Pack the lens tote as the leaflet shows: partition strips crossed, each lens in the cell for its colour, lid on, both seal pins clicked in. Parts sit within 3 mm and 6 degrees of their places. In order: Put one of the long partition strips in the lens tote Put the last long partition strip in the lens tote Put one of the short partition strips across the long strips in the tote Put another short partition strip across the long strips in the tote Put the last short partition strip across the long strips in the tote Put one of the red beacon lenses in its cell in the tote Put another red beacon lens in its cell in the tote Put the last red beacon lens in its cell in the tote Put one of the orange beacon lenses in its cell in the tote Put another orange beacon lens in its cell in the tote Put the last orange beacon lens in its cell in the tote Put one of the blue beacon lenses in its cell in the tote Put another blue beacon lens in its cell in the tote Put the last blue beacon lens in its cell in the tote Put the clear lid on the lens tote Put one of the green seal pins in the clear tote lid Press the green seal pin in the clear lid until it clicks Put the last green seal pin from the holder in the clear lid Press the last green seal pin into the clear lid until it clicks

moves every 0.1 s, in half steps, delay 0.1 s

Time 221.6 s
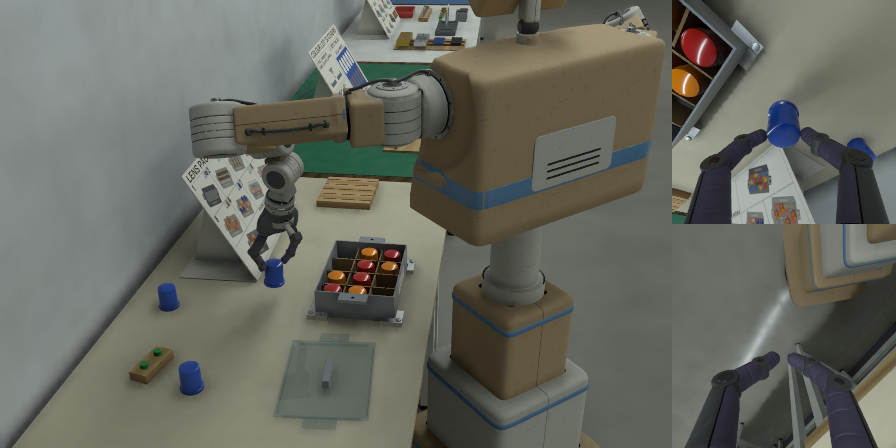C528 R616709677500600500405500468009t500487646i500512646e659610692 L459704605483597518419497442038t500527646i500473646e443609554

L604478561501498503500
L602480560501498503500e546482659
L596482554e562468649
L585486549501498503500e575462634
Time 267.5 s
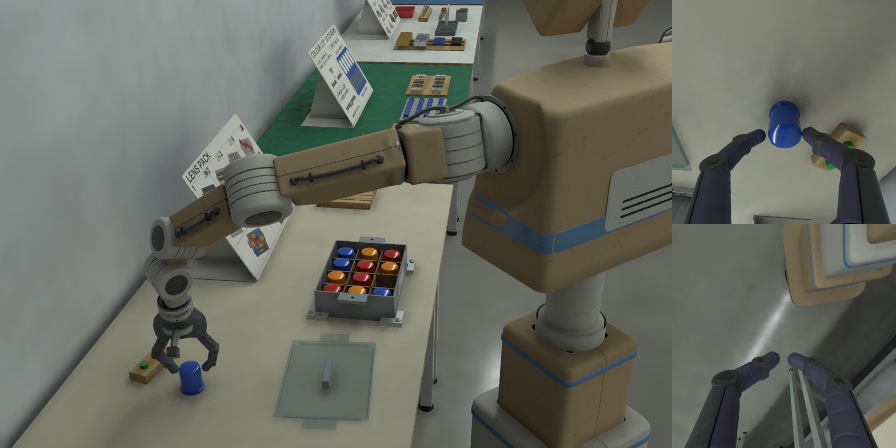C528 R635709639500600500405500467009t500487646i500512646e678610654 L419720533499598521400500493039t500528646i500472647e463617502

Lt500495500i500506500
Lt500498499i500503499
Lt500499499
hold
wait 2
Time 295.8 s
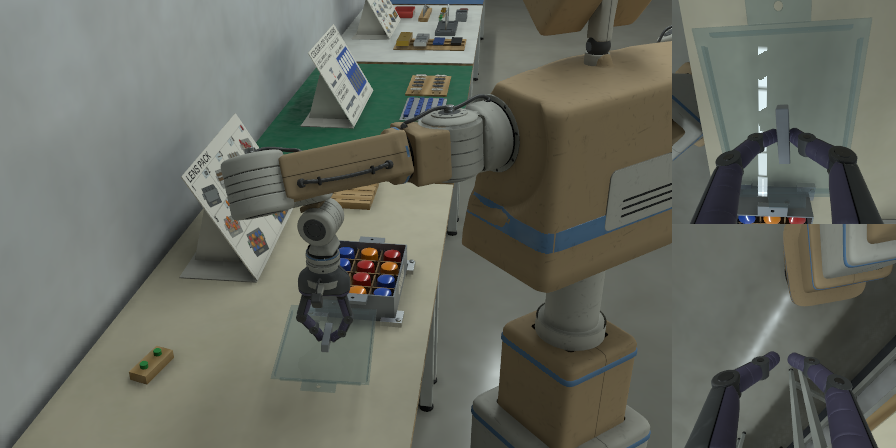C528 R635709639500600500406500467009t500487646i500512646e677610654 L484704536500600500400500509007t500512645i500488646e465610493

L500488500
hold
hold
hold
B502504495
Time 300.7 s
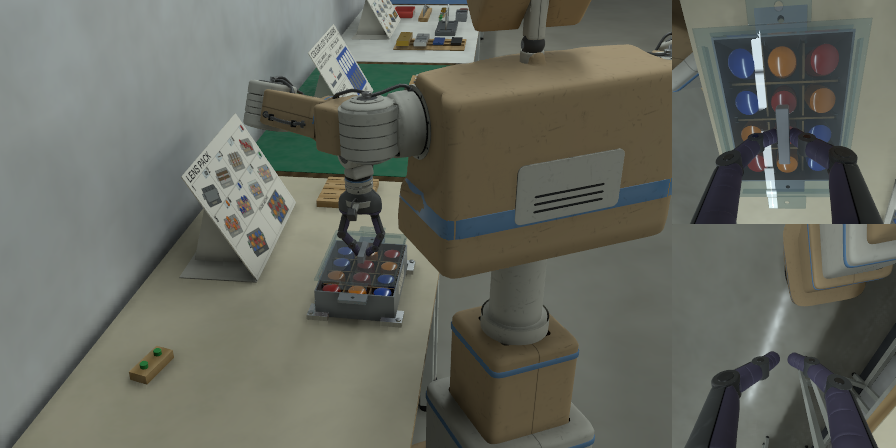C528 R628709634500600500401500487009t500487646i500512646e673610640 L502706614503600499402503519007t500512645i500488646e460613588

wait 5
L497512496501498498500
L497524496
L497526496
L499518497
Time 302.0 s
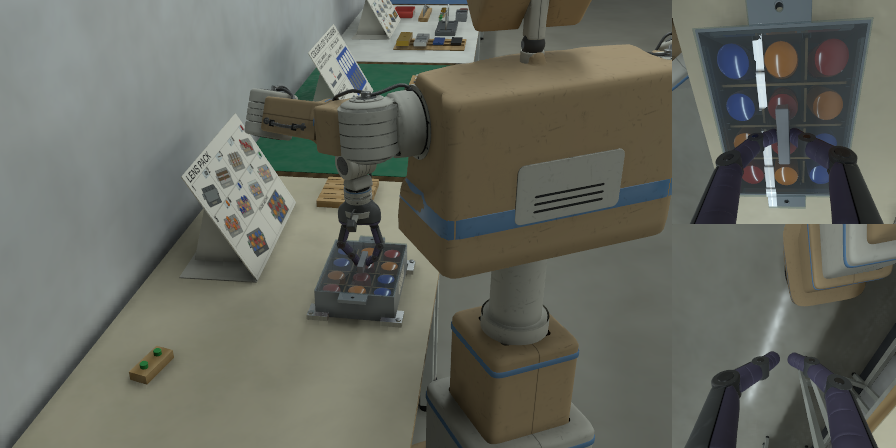C528 R628709634500600500401500487009t500487646i500512646e673610640 L502712614504600500402504518007t500512645i500488646e460617588

L499502497t500481491i500531482
Lt500493497i500512495
Lt500501500i500499500
Lt500503500i500497500
Lt500505500i500496500
Lt500509501i500493500
Lt500510501i500492500
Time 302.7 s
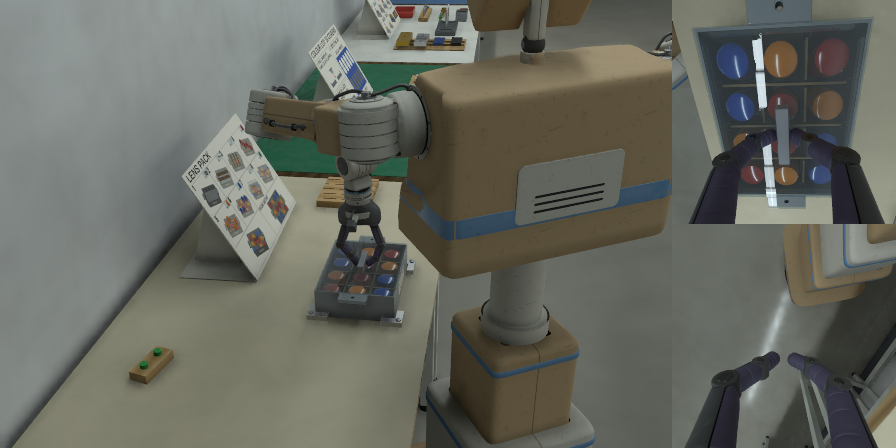C528 R628709634500600500401500487009t500487646i500512646e673610640 L502712614504600500402504518014t500515644i500484646e460617588

Lt500511502i500491501
Lt500510502i500495500
Lt500509503i500500501
L497498496t500502501i500504499
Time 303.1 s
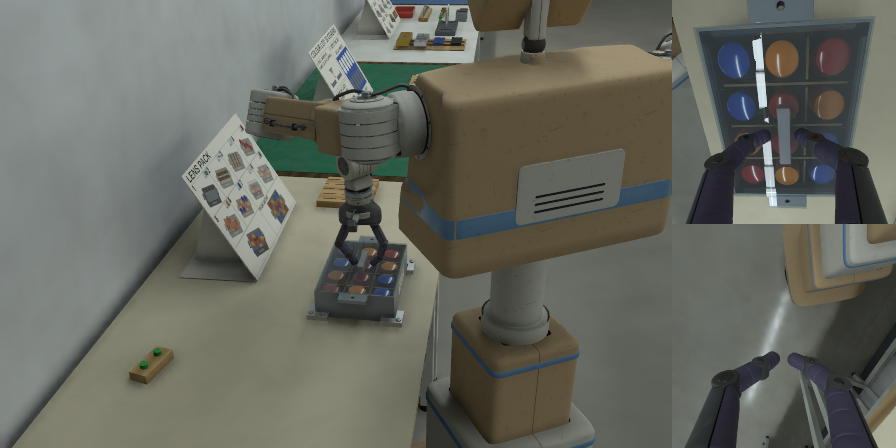C528 R628709634500600500401499487009t500487646i500512646e673610640 L502712614504600500402504518028t500521645i500477646e460617588

L497478496t500494499i500514496
L497458496t500485495i500523491
L499450497t500484495i500521492
L499458497t500506502i500491503
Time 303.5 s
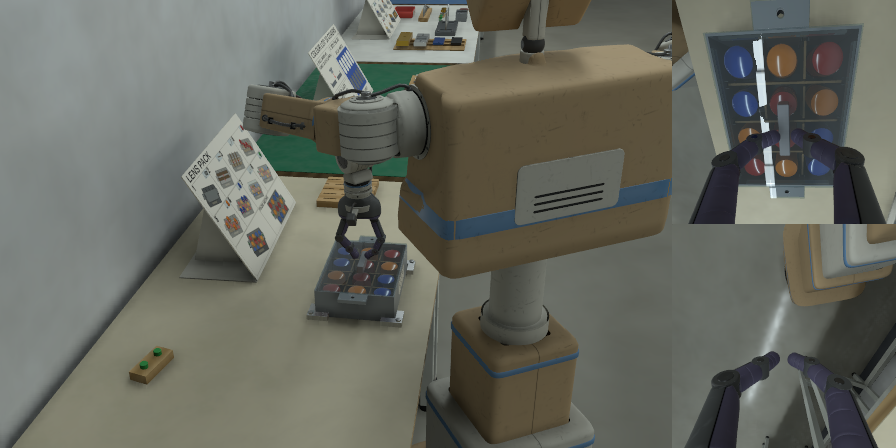C528 R628709634500600500401500487009t500487646i500512646e673610640 L502706614504600500402504519000t500510642i500496640e459613587

L499474497
L499488497t500511504i500484506
hold
hold
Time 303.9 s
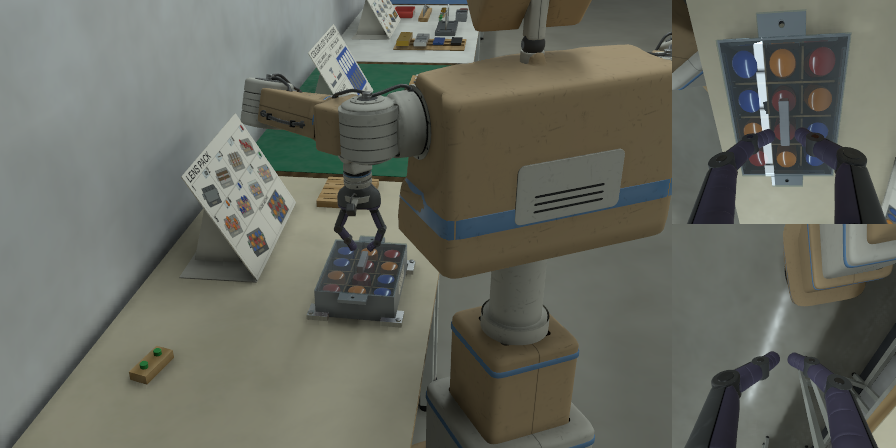C528 R628709634500600500401500487009t500487646i500512646e673610640 L502703614504600500402504518025t500522646i500480646e459612587

hold
Lt500503501i500497501
Lt500515504i500484504
Lt500533504i500465504
Lt500542501i500457501
L499496497t500536497i500460496
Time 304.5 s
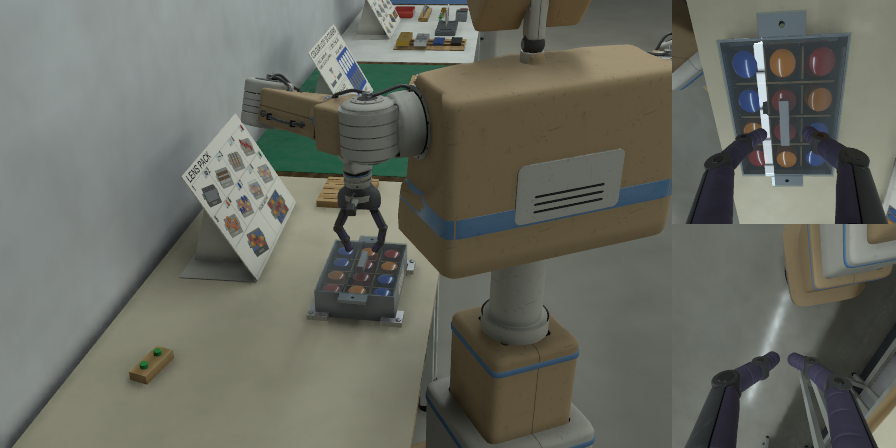C528 R628709634500600500401500487009t500487646i500512646e673610640 L502703614504600500402504518068t500543651i500458651e459612587

hold
Lt500513496
hold
hold
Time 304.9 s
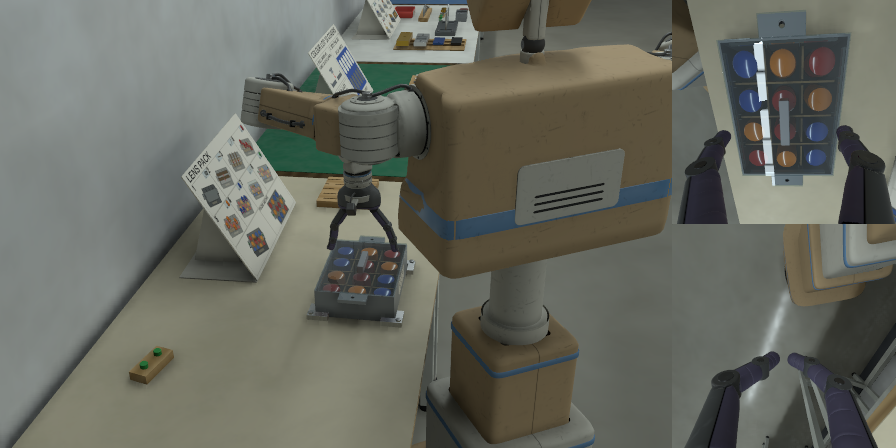C528 R628709634500600500401500487009t500487646i500512646e673610640 L502703614504600500402504518126t500574646i500427647e459611587

Lt500500499
L486500488t500487501i500512500
L464504474500502500500t500486501e472498476
L437510456500504500500t500487500i500511499e454496458
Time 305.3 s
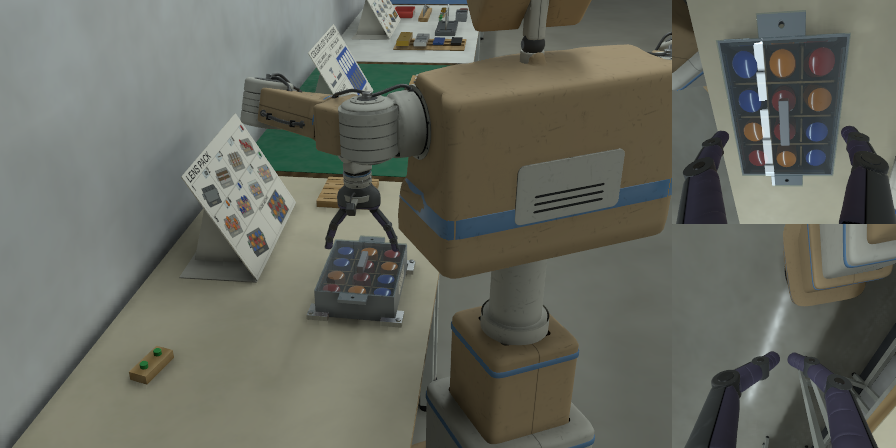C528 R628709634500600500401499487009t500487646i500512646e673610640 L500703613504600500402504518120t500569646i500432647e456611585

L416512441500506500500t500492499i500510499
L402514433500506500500t500494500i500511500
L398516431499506502500t500495500i500512500
L398516431501506503500t500495500i500513499
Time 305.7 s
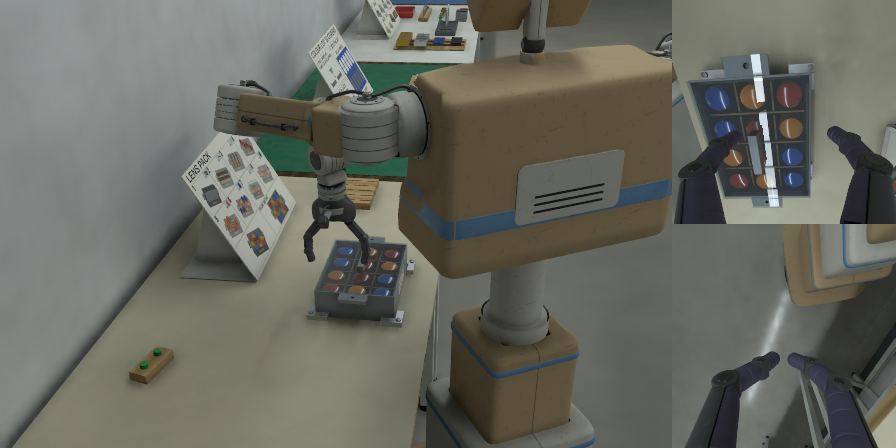C528 R628709634500600500401499487009t500487646i500512646e673610640 L483706602504600500403504522095t500557646i500446646e443611569

L404514432501506503500t500494500i500512495
L403514431499506502500t500493500i500513490
L404514434500506500500t500492500i500513485
L400514432500506500500t500491497i500511488
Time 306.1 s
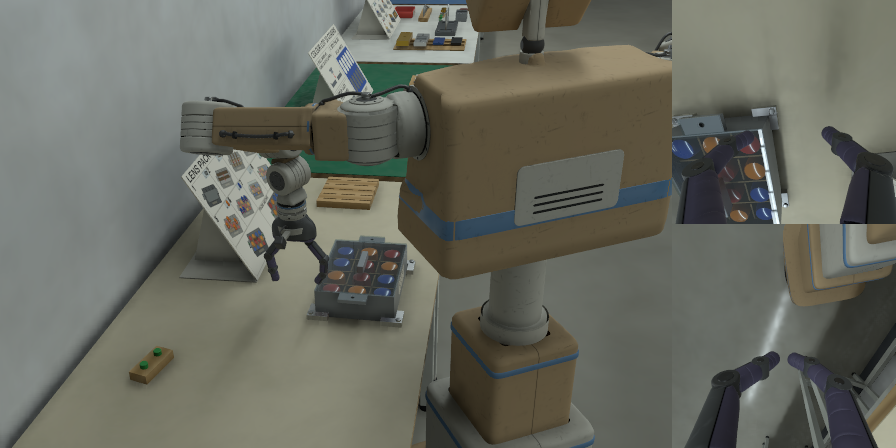C528 R628709634500600500401500487009t500487646i500512646e673610640 L463709588503600500404503527071t500550646i500462640e434611548

L402514433501506503500t500491494i500510493e485494416
L402514433501506503500t500492491i500510498e491494421
L402514433501506503500t500489488i500505500e496494430
L404514432499506502500t500489489i500505500
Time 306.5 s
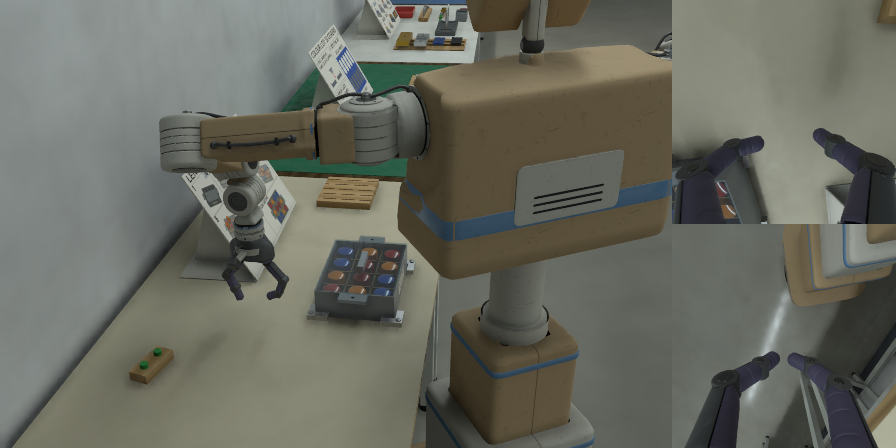C528 R628709634500600500401500487009t500487646i500512646e673610640 L442713575503600500405502531047t500539639i500475631e432610531

L404514434501506503500t500491493i500503500
L405514435501506503500t500494497i500503500
L404514432501506503500t500495499
L404512434499506502500t500495500
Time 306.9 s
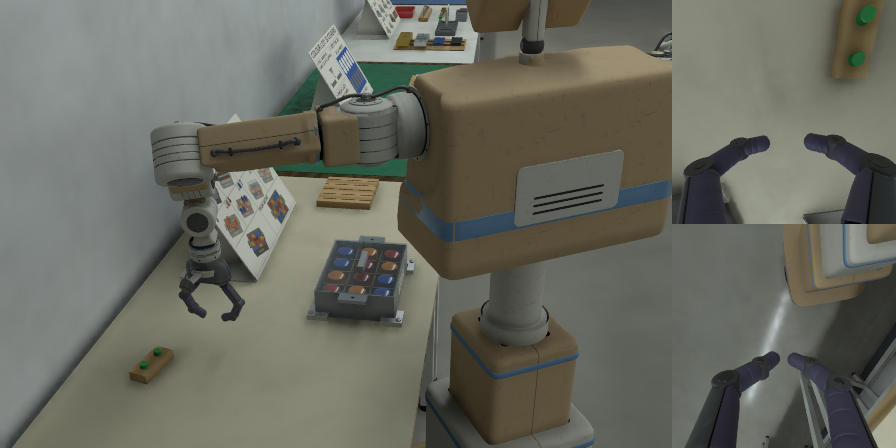C528 R628709634500600500401500487009t500487646i500512646e673610640 L422717561502600500406502535033t500528630i500478631e432611521

L407512436499506502500t500496499i500501499
L411512440501506503500t500495499i500505498
L424510447t500500499i500502499
L441506458500504504500t500498499i500506498
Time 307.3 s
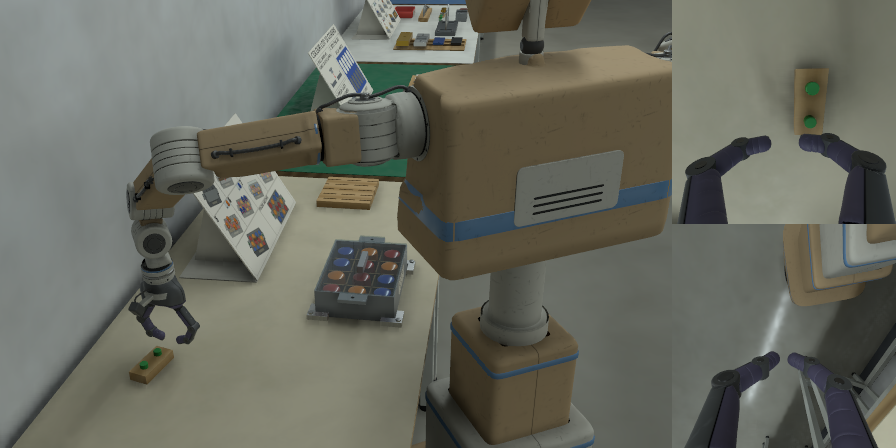C528 R627709634500600500401500487009t500487646i500512646e673610640 L403720549502600500408502538025t500522629i500481630e432613522

L458504469t500500501i500497501
L472502481
L487498491i500496502
L496498495i500498501
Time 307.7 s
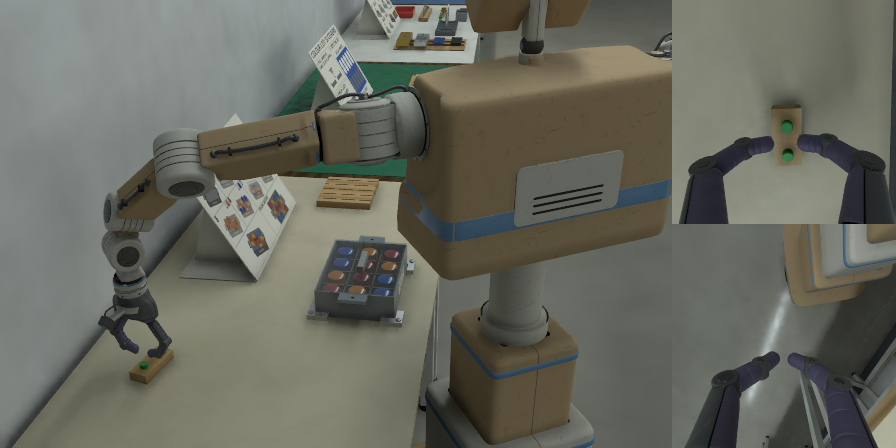C528 R627709634500600500401500487009t500487646i500512646e673610640 L394721543501600500408501540025t500522630i500480630e432614524

hold
hold
hold
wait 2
L504494500
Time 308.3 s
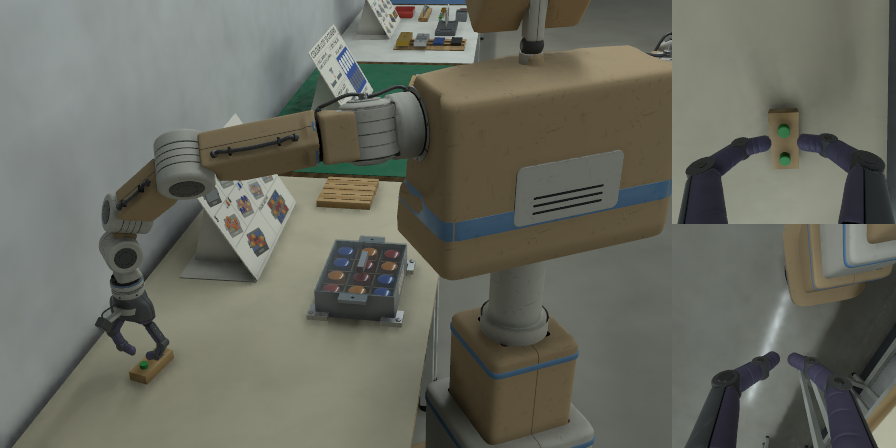C528 R627709634500600500401500487009t500487646i500512646e673610640 L394721543500600500408500540026t500522630i500479631e432614524

L506494501
hold
hold
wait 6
L503512499
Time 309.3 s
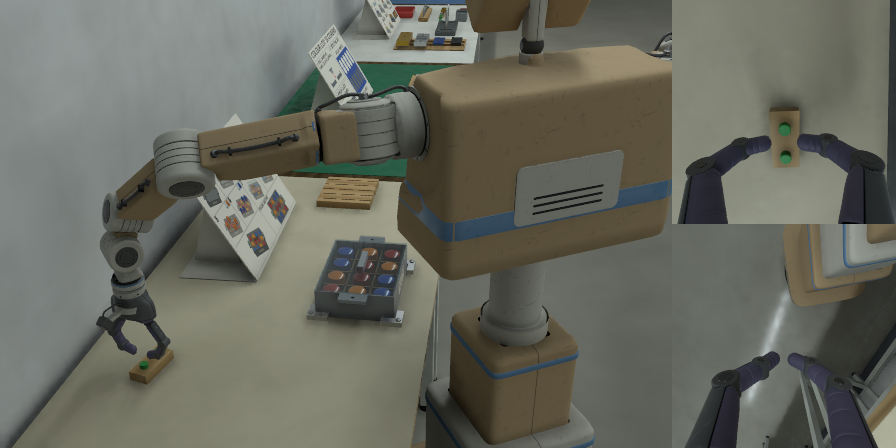C528 R627709634500600500401500487009t500487646i500512646e673610640 L394721543500600500408500540026t500522630i500479631e432614524

L503528499500502500500
L503532499
L501524498
L501512498
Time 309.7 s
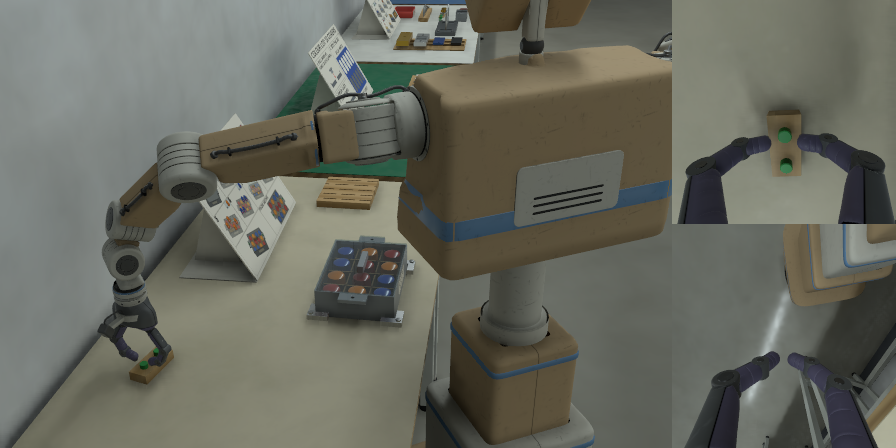C528 R627709634500600500401500487009t500487646i500512646e673610640 L394727543501600500409501541026t500522630i500479631e433618528

hold
L503496499
hold
hold
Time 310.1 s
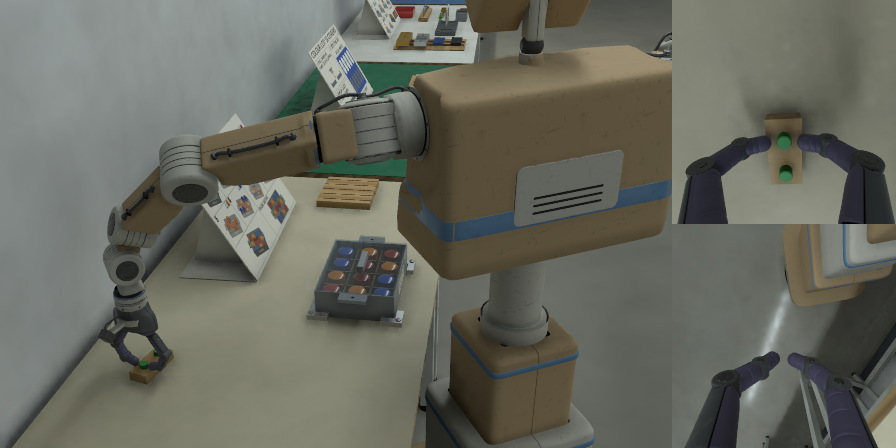C528 R628709634500600500401500487009t500487646i500512646e673610640 L394728543501600500409501541026t500522630i500479631e433619528

hold
Lt500494500i500505500
hold
Li500505500
Lt500497500i500505500
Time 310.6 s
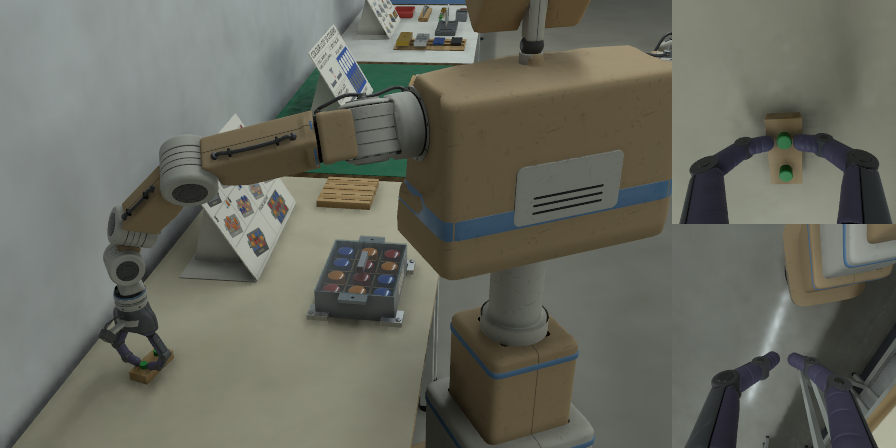C528 R628709634500600500401500487009t500487646i500512646e673610640 L394728543500600500409500541017t500516630i500483631e433619528

Lt500498500i500505500
Lt500498500i500505500
Lt500501499i500501499
hold
hold
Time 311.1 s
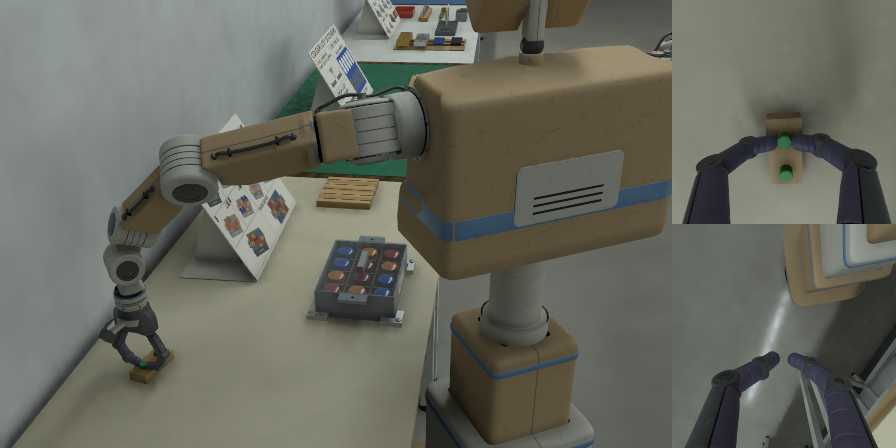C528 R628709634500600500401500487009t500487646i500512646e673610640 L394728543500600500409500541014t500517630i500486631e433619528

Lt500498499i500502499
Lt500498500
hold
L503490499
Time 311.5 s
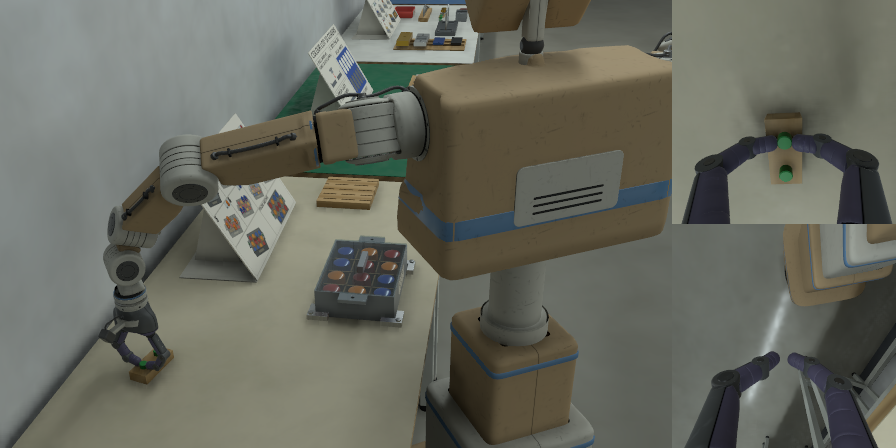C528 R627709634500600500401500487009t500487646i500512646e673610640 L394728543500600500409501541014t500516630i500486630e433619528

L503478499
L503466499
L504456497
L504460497
